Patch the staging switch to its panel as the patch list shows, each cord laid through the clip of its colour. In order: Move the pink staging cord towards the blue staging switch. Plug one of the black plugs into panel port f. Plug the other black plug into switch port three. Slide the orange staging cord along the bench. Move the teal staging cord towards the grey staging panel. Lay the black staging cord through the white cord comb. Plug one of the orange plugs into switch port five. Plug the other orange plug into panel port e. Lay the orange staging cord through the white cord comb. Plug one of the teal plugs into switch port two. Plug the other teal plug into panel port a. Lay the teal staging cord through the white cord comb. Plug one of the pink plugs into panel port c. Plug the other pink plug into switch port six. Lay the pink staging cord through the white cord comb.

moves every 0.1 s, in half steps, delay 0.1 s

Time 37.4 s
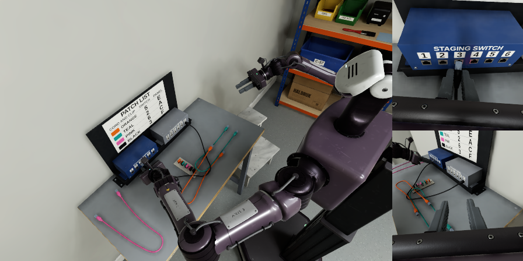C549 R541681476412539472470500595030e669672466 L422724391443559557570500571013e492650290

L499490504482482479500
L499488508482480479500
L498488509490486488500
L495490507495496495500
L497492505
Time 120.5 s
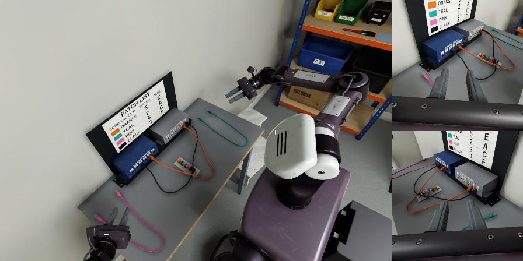C549 R526681459412539472469500595030e631629410 L424681325503539592600500497030e475640203

R466524435502512491500
R457532422504516489500
R454538415504518489500
R454538413502516487500
R454538415502516487500
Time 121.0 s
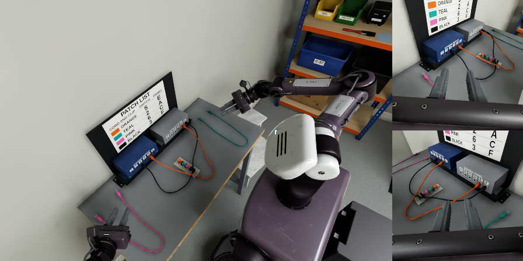C549 R514690439413548484482500598022e633626407 L424681324503539592600500497030e475640203

R452540415502518487500
R452538415502518487500
R454538415502518487500
R456540415500518488500
R456538415500518488500
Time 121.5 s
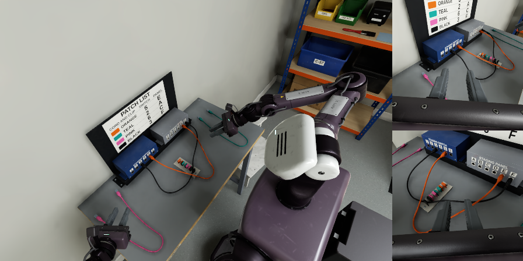C549 R502700418418557498497500600022e629632413 L424681324503539592600500497030e475640203

R454538417500518488500
R454538417500518488500
R456538417499516486500e381634536
R457536420500516488500e363620519
R463528433500514490500e372594503
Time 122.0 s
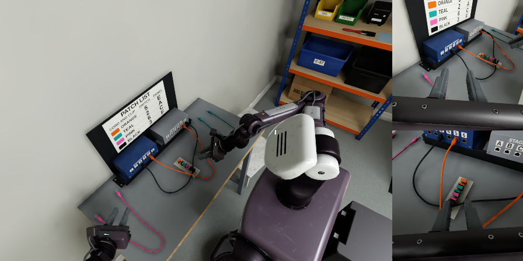C549 R489711395426567510514501599022e607664426 L424681325503539592600500497030e475640203

R477518449501510494500e399564492
R489508474e446532492
R501504492500502498500
hold
hold
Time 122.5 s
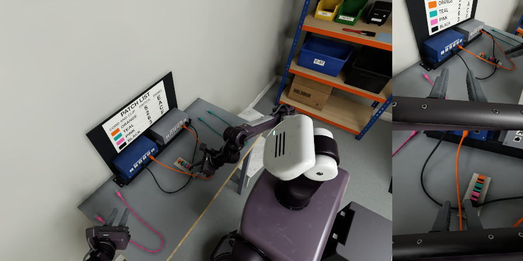C549 R482716384431570516521500598022e586679426 L424681324503539592600500497030e475640203

hold
hold
R502500502
hold
R504500501
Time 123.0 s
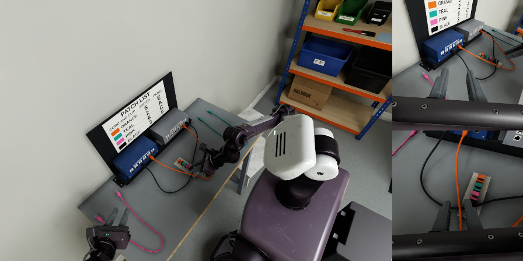C549 R482716384431571515522500598022e586679426 L424681324503539592600500497030e475640203

hold
hold
R491512504500498500494
R479524506
R469534506
R464540505
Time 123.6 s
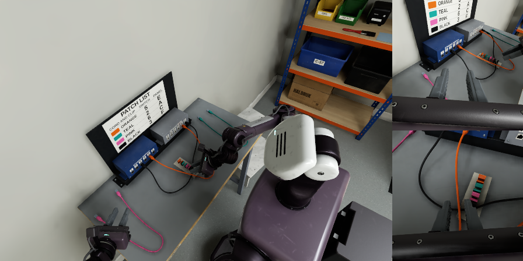C549 R480719385431571515521500598022e586680425 L424681324503539592600500497030e475640203

R470538505
R484534503498498500500
R494532501
R498528502500500502500
R500516502
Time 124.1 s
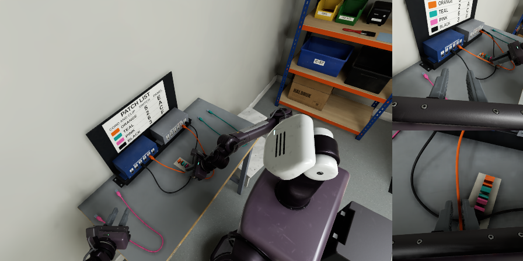C549 R473729386431571514520500598016e585683423 L424681324503539592600500497030e475640203

hold
hold
R502498500500500500484
hold
hold
hold
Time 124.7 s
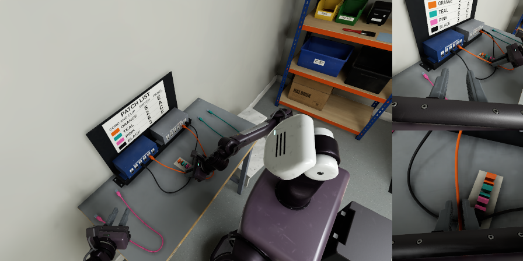C549 R472732386431571514520500598016e586683423 L424681324503539592600500497030e475640203

hold
hold
hold
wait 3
R499482506500488498500
R496464513499474494500
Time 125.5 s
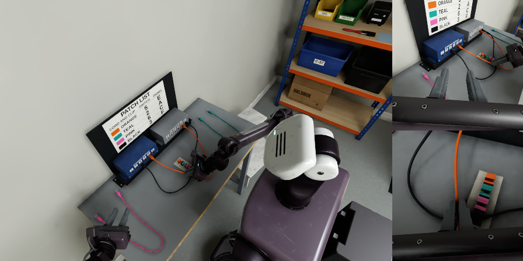C549 R472731386431571513519500598004e586683423 L424681324503539592600500497030e475640203

R497464519498468490500
R497474519500466490500
R495482519500464490500
R496488521500464490500
R496494521502464489500
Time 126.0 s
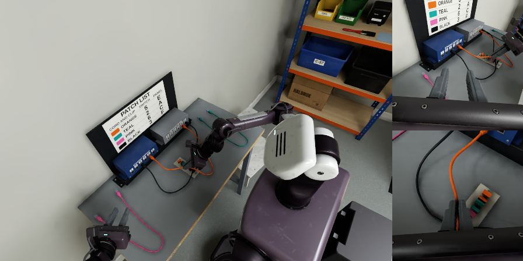C549 R471724391437577492487500599004e584676427 L424681324503539592600500497030e475640203

R498498521502464491500
R498498521502464491500
R498496521504464491500
R496498521504464491500
R498498521504464491500
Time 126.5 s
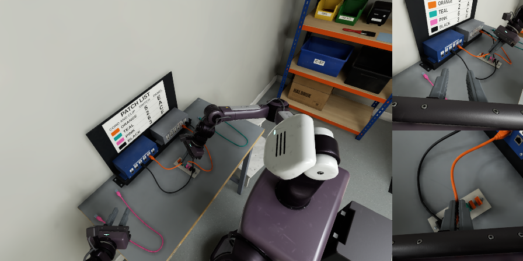C549 R469723397450583474454500589004e578672429 L424681324503539592600500497030e475640203

R498498523507464493500
R498498523507466493500e454472502
R498502521507466493500e452456505
R498502523507464495500e450450503
R498504525507464495500e449448499
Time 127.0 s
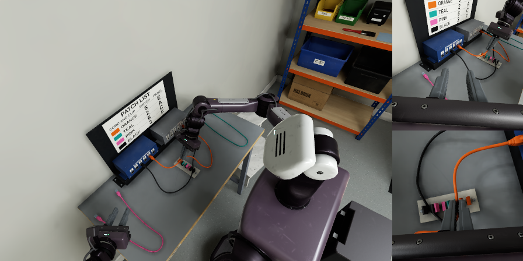C549 R468724403469588464424500565004e563662430 L424681324503539592600500497030e475640203

R498508525509466494500e446446496
R498510525509468494500e449454489
R500508520508472497500e455468488
R500506512504482499500e470478491
R503502506502494500500e489492494
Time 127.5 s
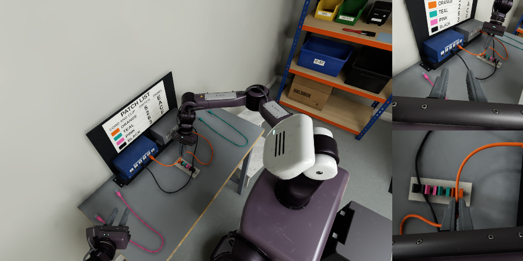C549 R467726409482591463410500544004e553652429 L424681324503539592600500497030e475640203

hold
hold
hold
hold
R506508497500512500500e507502505
R507518495500522500500e520504507
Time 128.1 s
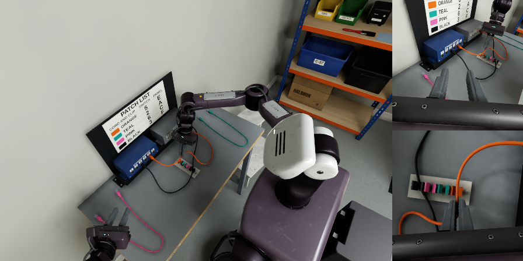C549 R467726409483591463410500543004e552651428 L424681324503539592600500497030e475639203

R508524497e507504505
R506526499500498500500e495506495
R502526500500488500500
R500524502500486502500
R504516501500500502500
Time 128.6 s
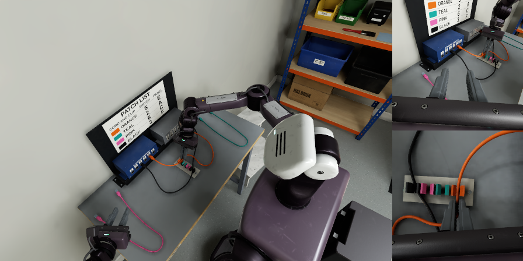C549 R468734409481591464411500546004e553653428 L424681324503539592600500497030e475639203

R508506497498514500500
R509500496498526500500
R510500498498534502500
R510498498498536502500
R511498496496536503500
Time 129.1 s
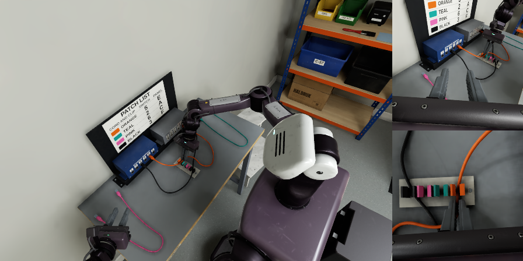C549 R469735408473591467423500563004e562657431 L424681324503539592600500497030e475639203

R509498496496538503500
R510500498498536502500
R510500498498532502500
R509498496498530502500
R508498499500518502500
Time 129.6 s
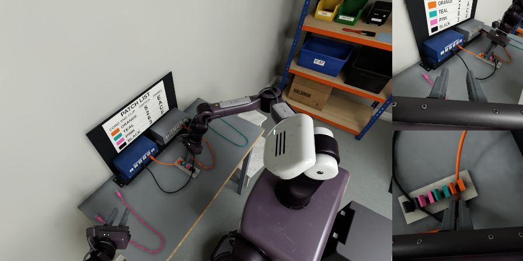C549 R471735407463589475445500584004e570659432 L424681324503539592600500497030e475640203

hold
hold
hold
R504500501500500500524
hold
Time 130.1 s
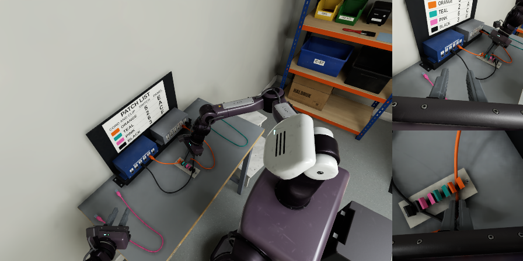C549 R471735407460589479452500588004e572660432 L424681324503539592600500497030e475640203

hold
hold
hold
R504496501
R507480503500504498500
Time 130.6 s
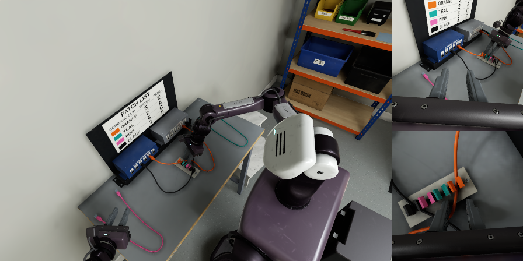C549 R472735407460589479452500588028e572660432 L424681324503539592600500497030e475640203

R509462504501510496500
R511448506503512493500
R513444506503512493500
R512448508503512495500
R509458506503512495500
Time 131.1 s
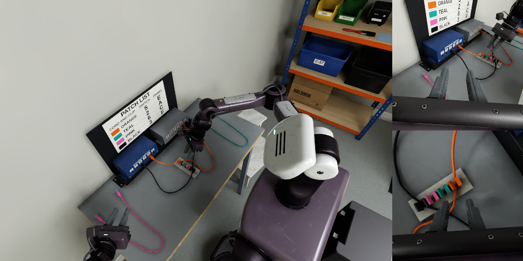C549 R474725409462591483460500592028e573655433 L424681324503539592600500497030e475640203

R507474503
hold
hold
hold
R503484504500512500500
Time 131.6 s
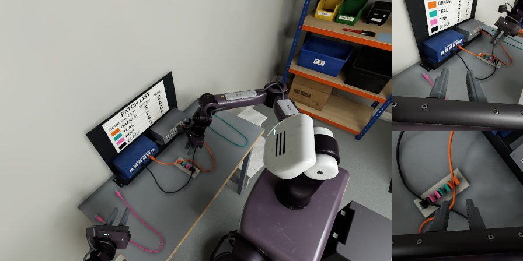C549 R475719409463592487465500594028e573653433 L424681324503539592600500497030e475640203

R503470508500524500500
R504466513498530502500
R508468521499534504503
R512470534499534506500
R517476546499532508500
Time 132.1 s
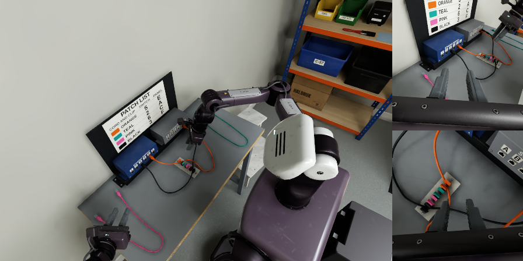C549 R476711415458591497493500600028e577651433 L424681324503539592600500497030e475640203

R519482558500532510500
R522488565500532512500
R525494569500532512500
R525498571502532512500
R525500571504532513500
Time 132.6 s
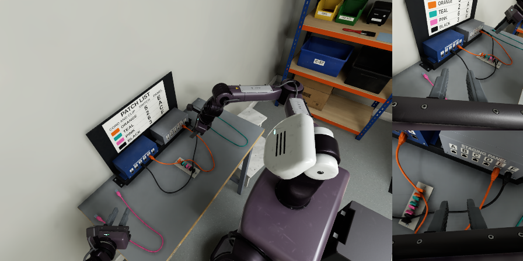C549 R481708430451587510520501598031e587651433 L424681324503539592600500497030e475640203

R525504571504532513500
R525510571504532511500
R525514571506532511500
R527516570506532511500
R527518570506532511500
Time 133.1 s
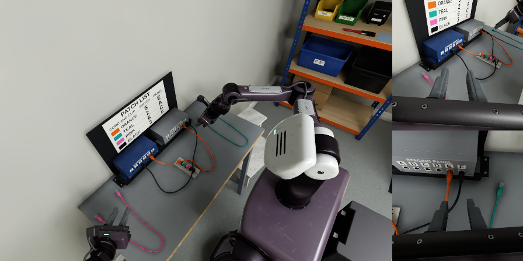C549 R488711450447580530549500587031e598652431 L424681324503539592600500497030e475640203

R527520572508532513500
R527520570510530510500
R525518560508528509500
R521516549507522507500
R513510526505512503500
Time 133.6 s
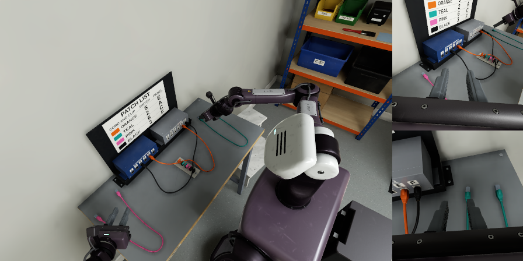C549 R495717470452572551573500569031e604654429 L424681325503539592600500497030e475640203

R505502507
hold
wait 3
R500498498
hold
R502496498
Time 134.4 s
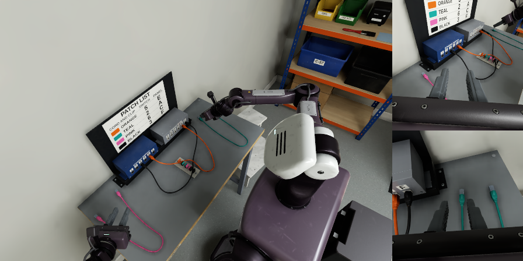C549 R495717471453571552574500567031e604654429 L424681325503539592600500497030e475640203

hold
hold
R496518509500502500500
R489540520500506502500
R487556529500508502500
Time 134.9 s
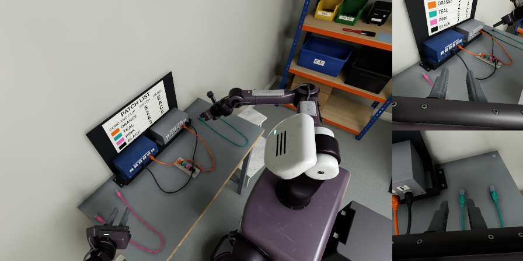C549 R495718472453571552574500567031e603654429 L424681324503539592600500497030e475640203

R486562533500508500500
R487552527e465516506
R491536516502502502500
R494524511502502502500
R497524507
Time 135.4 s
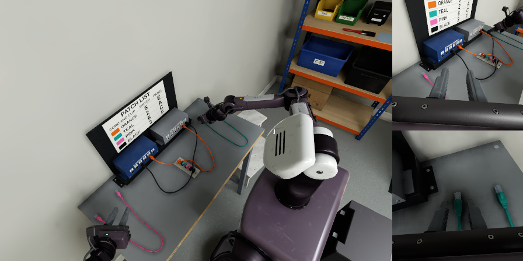C549 R491733479455571555578500563031e595659431 L424681325503539592600500497030e475640203

R496514503
hold
R502500500500500500469
hold
hold
hold
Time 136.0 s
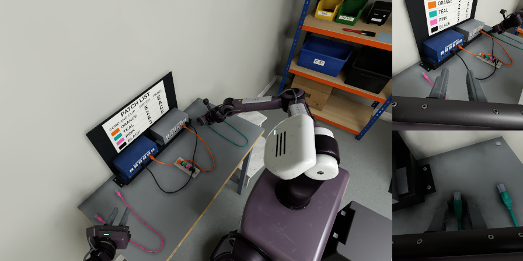C549 R490736480456571555578500562031e593661431 L424681324503539592600500497030e475640203

hold
hold
hold
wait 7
R501476494
R501450486
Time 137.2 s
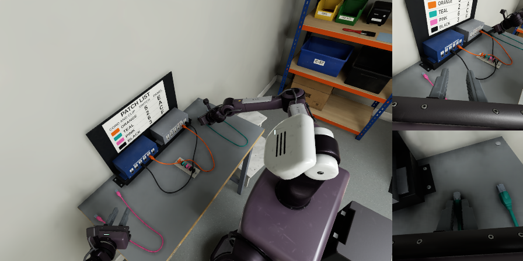C549 R490736480456571555578500562013e593661431 L424681324503539592600500497030e475640203

R503424471500498502500
R505414450502496502500
R507424426502494502500
R503440408502492502500
R498454401502492502500
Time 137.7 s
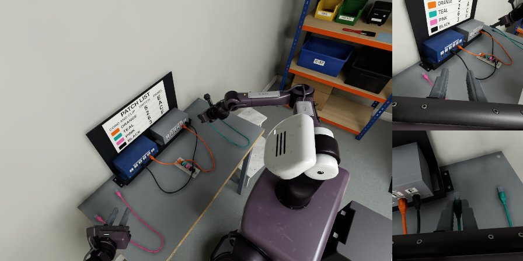C549 R491716466453569555576500565013e600655430 L424681324503539592600500497030e475640203

R489460396500492502500
R479470394500492500500
R466478394500494500500e432504515
R457488396500496500500
R451494399500496500500
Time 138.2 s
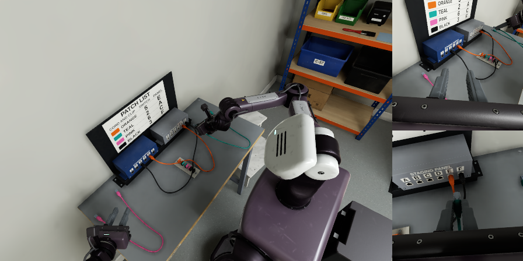C549 R485708438448568552571500570013e593655432 L424681324503539592600500497030e475640203

R449498400500496500500e377510496
R447498402500496500500e368482488
R446498402e360454479
R447498400500498500500e359422461
R447498402500496500500e366408445
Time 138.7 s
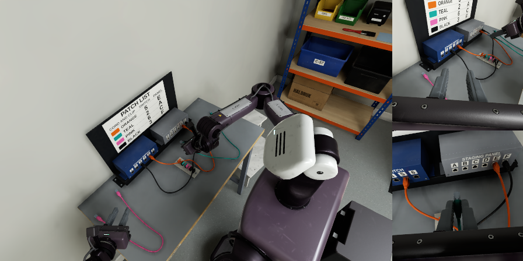C549 R469708411446568550568500573013e560652431 L424681324503539592600500497030e475640203

R448498404e383416430
R444500407500498502500e393432416
R436500414e401444402
R422502429505502507500e414460398
R411504445508504511500e425498404
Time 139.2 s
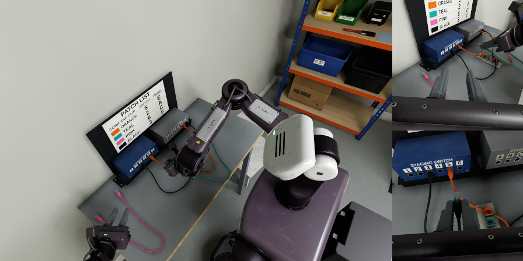C549 R451708386445566551567500574013e527631410 L424681324503539592600500497030e475640203

R402508465511506514500
R403514483513508516500
R426528497510506512500
R452542503506502509500
R473550507503500506500
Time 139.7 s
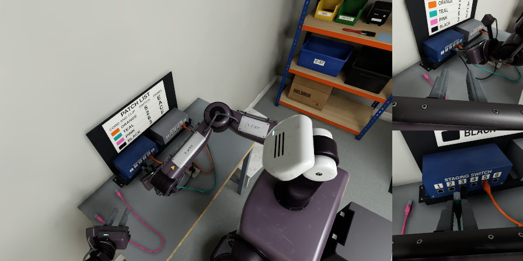C549 R427713380442554561572500569013e511636387 L424681324503539592600500497030e475640203

R487548508
R499530506e496528501
Re501518508
R504500501
hold
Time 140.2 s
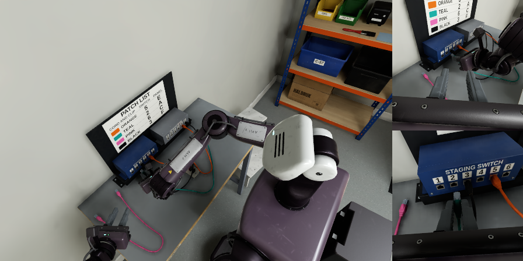C549 R424721382441553561572500570013e509644385 L424681324503539592600500497030e475640203

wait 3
R506498501
hold
R504498501
hold
hold
R490502510498500498500
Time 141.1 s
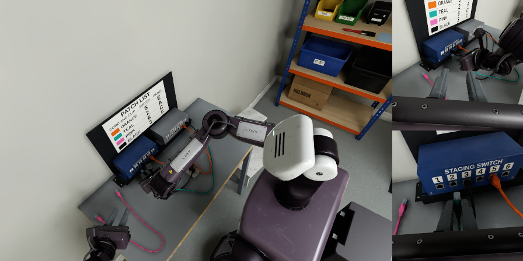C549 R424721382441553561572500570013e509644385 L424681324503539592600500497030e475640203

R479504518
R479502520e501516506
R484500515e501516506
R492500512e502508500
R497500507e501504496
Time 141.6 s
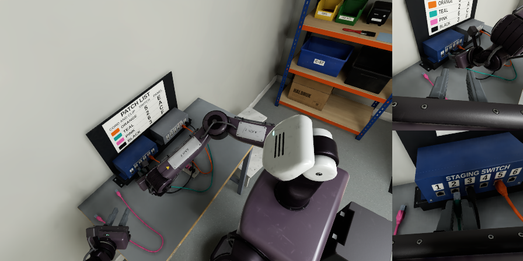C549 R419722385441554560572500570013e510646386 L424681324503539592600500497030e475640203

R498500502e497506496
R498498502
R498500502
R498504502
R498504500
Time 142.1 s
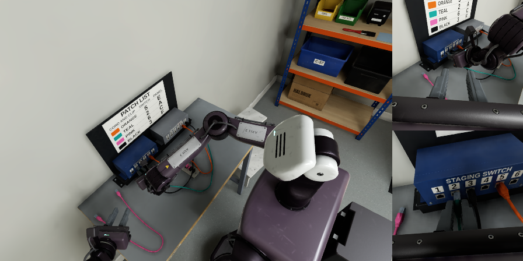C549 R418723386441554560572500569013e510646386 L424681324503539592600500497030e475640203

R496504499
R496500499
R496498499498498498500
R500496500492494491500
R501492504485488484500
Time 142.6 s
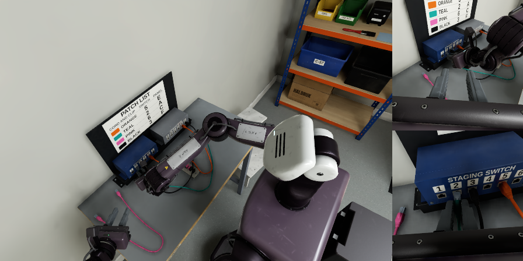C549 R418724386442555560572500570013e509647385 L424681324503539592600500497030e475640203

R499490506480482479500
R499488508480480479500
R499488508487486486500
R498490509
R497492505500500500500
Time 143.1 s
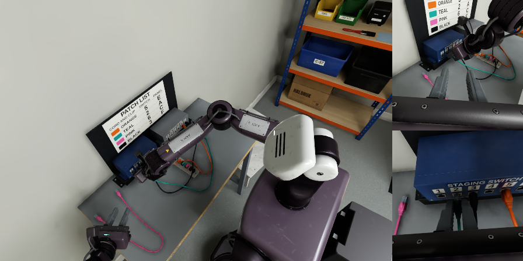C549 R418722387446573542561500579013e514641394 L424681324503539592600500497030e475640203

hold
hold
hold
R497492507
R494492509
